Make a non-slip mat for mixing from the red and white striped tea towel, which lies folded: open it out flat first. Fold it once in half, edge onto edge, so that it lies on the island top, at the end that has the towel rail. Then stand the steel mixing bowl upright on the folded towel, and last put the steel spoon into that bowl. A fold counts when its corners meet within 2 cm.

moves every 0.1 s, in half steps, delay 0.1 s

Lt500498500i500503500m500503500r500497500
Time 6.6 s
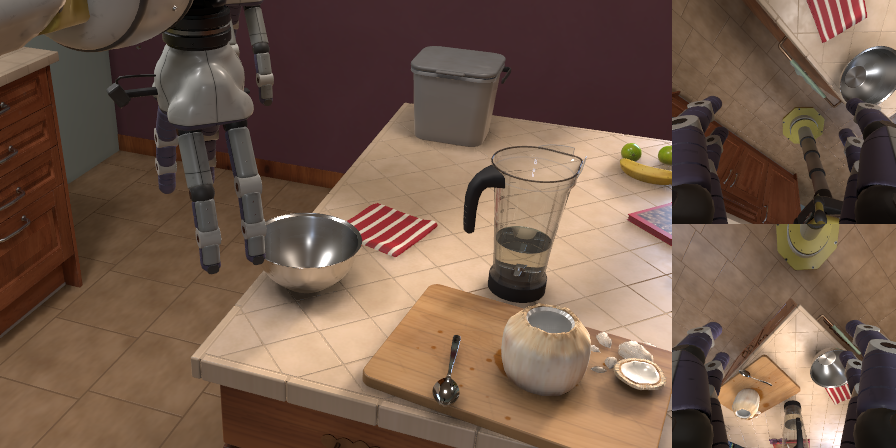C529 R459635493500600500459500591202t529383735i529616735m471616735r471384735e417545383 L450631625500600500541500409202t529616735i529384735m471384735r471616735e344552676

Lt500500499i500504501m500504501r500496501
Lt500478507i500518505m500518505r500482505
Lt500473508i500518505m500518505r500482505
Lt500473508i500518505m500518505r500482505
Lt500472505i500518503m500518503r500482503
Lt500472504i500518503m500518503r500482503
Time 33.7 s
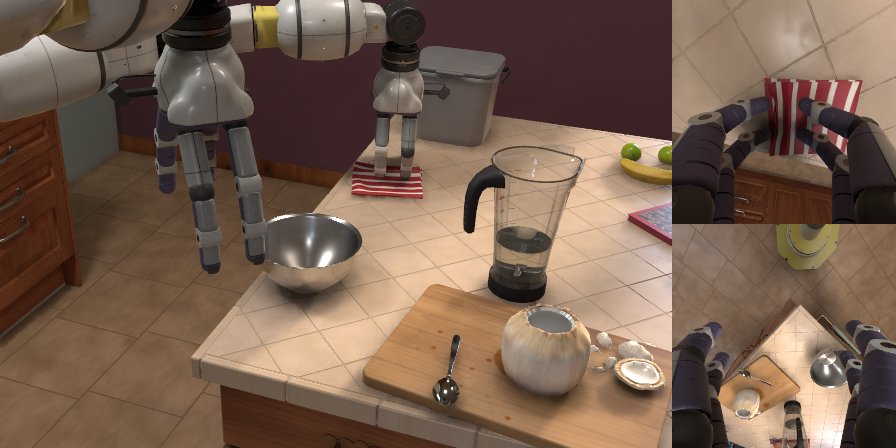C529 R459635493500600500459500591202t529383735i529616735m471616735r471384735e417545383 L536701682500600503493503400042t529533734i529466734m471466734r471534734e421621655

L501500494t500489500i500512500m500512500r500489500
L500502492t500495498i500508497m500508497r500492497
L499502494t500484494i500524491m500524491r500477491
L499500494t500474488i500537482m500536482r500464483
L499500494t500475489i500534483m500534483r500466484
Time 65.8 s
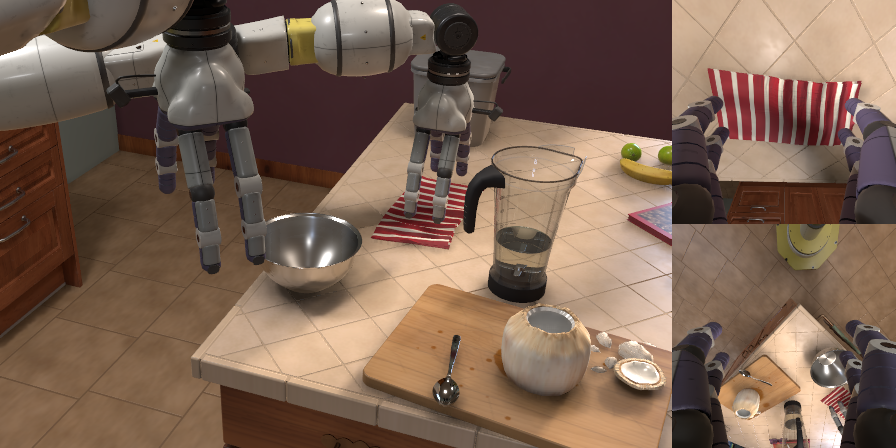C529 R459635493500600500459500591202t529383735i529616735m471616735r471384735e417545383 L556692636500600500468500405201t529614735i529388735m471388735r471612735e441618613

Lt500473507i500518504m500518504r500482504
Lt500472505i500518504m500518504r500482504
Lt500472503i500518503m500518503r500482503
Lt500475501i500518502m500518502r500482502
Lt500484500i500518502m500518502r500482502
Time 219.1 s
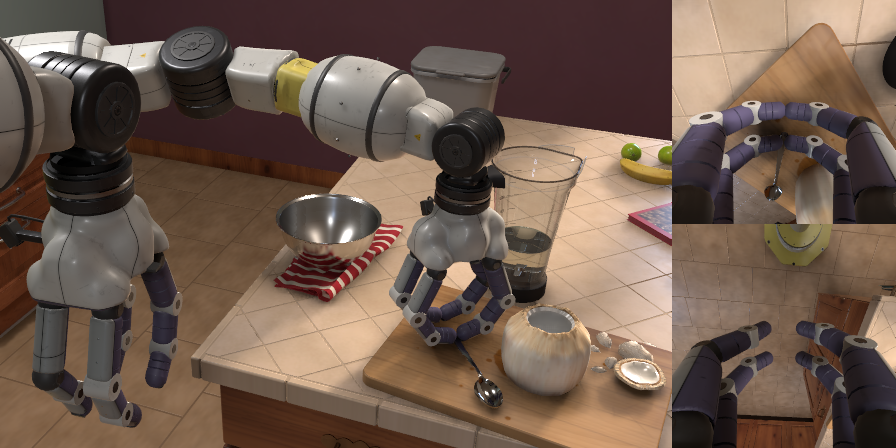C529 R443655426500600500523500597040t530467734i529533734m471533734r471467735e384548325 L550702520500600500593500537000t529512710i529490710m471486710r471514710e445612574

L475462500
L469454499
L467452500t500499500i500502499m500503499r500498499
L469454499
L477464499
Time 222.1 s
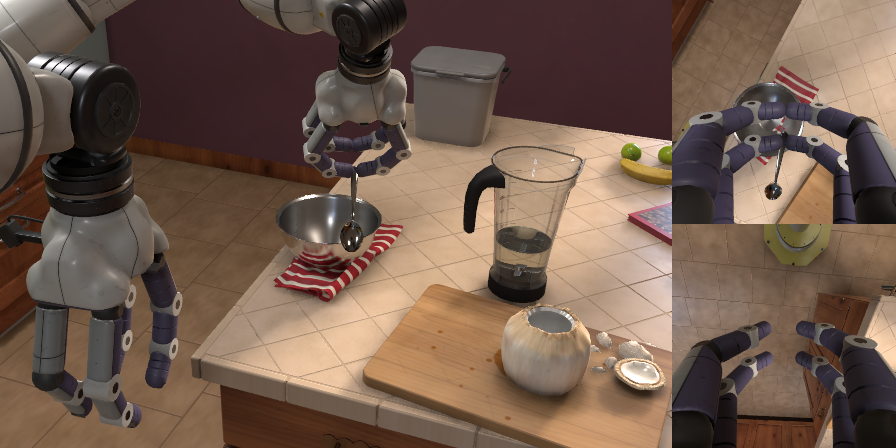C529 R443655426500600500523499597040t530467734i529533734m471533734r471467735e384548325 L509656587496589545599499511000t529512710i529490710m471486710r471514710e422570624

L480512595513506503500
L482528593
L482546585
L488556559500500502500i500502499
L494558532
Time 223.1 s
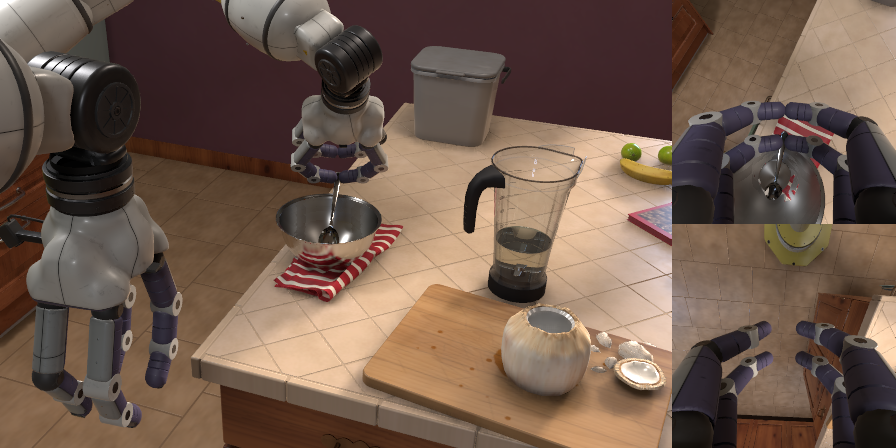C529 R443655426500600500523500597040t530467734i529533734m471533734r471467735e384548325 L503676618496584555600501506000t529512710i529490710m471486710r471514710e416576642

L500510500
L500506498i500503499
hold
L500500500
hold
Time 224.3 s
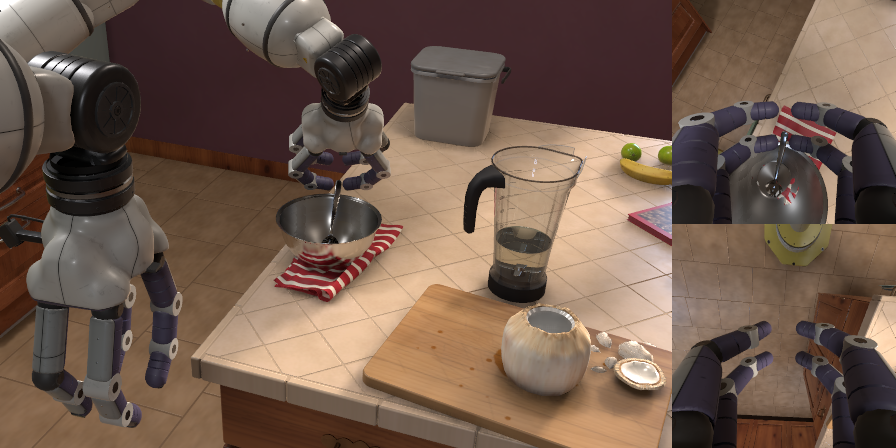C529 R443655426500600500523500597040t530467734i529533734m471533734r471467735e384548325 L503679617496584554600500506022t529524711i529477711m471477710r471523711e416578642

Lr500501500
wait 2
L500500502
L501498504
L500496508
L502492516
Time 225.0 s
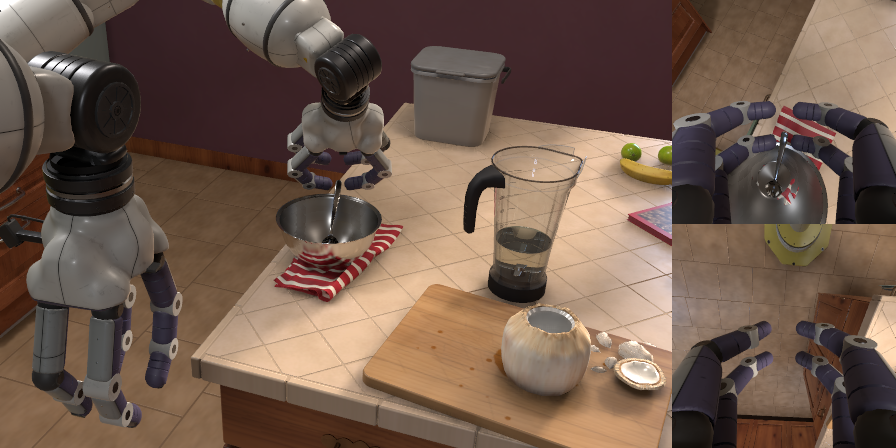C529 R443655426500600500523500597040t530467734i529533734m471533734r471467735e384548325 L503678618496584554600501506024t529525711i529475711m471476710r471524711e416578643

L503486528
L496476536496498499500
L485466539493496498500
L462450538485494497500
L440440533477492497500e422482579
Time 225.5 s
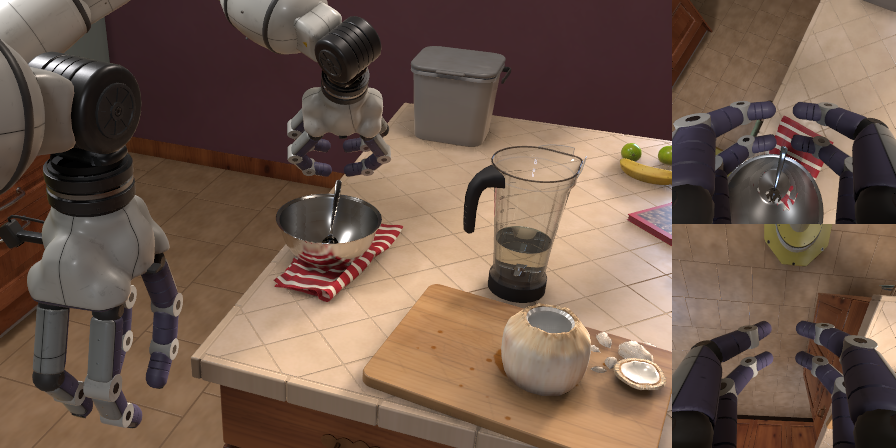C529 R443655426500600500523500597040t530467734i529533734m471533734r471467735e384548325 L502673626496585552600500508024t529525711i529475711m471476710r471525711e411577649

L424430535472488496500e406486589
L417430532470486497500e402500590
L419432532468486497500e402510586
L423436531471486499500e410514571
L440450523478488501500
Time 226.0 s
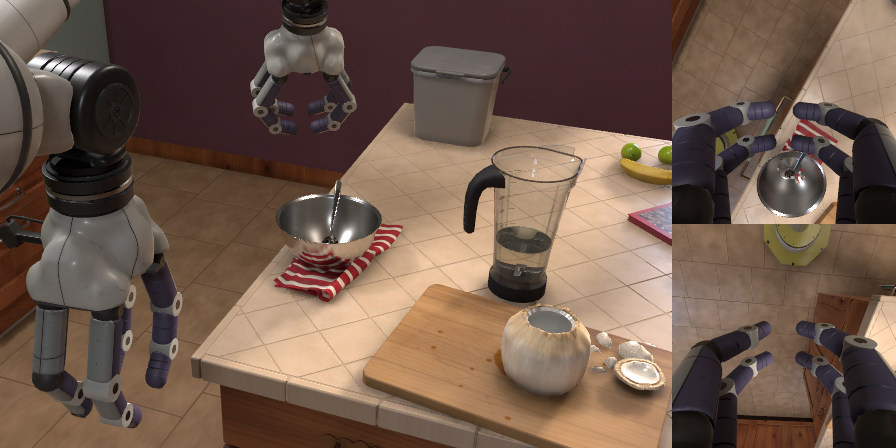C529 R443655426501600501523499597040t530467734i529533734m471533734r471467735e384548325 L482656633497596529598498517024t529525711i529475711m471476710r471525711e385575673

L459464516484492504500
L481484507493496506500
hold
hold
hold
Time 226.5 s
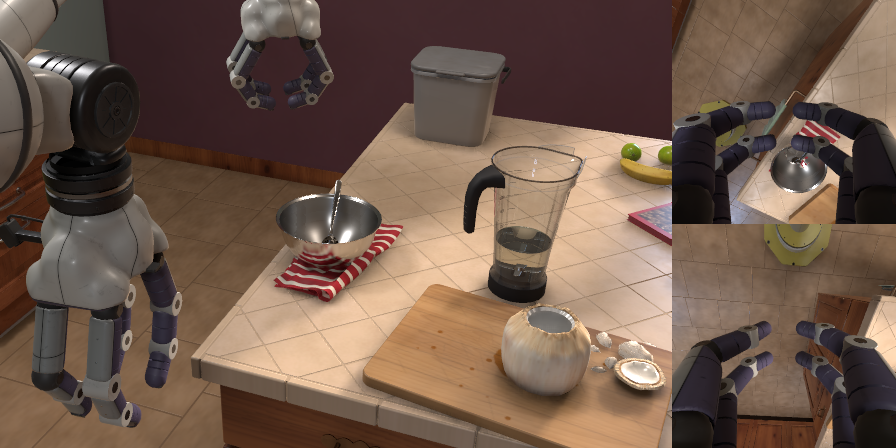C529 R443655426500600500523500597040t530467734i529533734m471533734r471467735e384548325 L473648637496599516597500523024t529525711i529475711m471476710r471525711e374578681

hold
hold
hold
hold
hold
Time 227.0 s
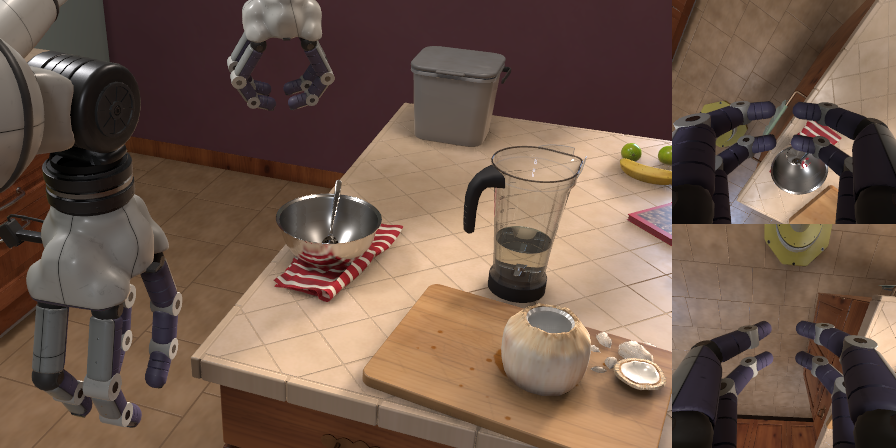C529 R443655426500600500523500597040t530467734i529533734m471533734r471467735e384548325 L473648637495598517597501523024t529525711i529475711m471476710r471525711e375578680

hold
hold
hold
hold
hold
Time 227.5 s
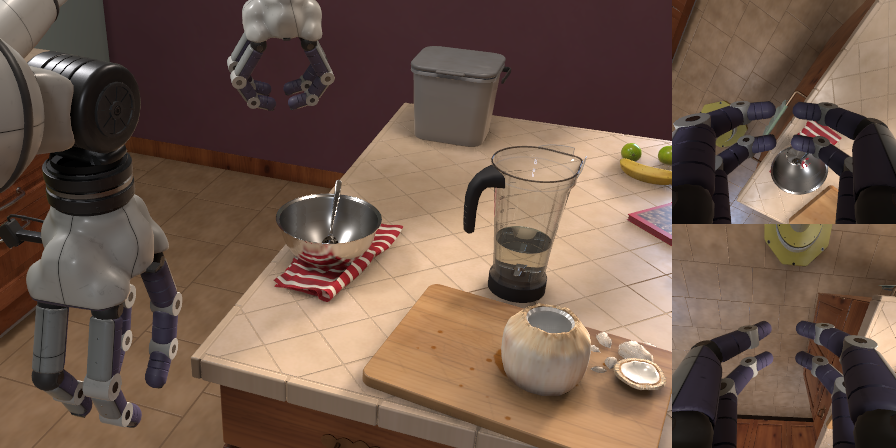C529 R443655426500600500523500597040t530467734i529533734m471533734r471467735e384548325 L473648637495598517597501523024t529525711i529475711m471476710r471525711e375578680

done
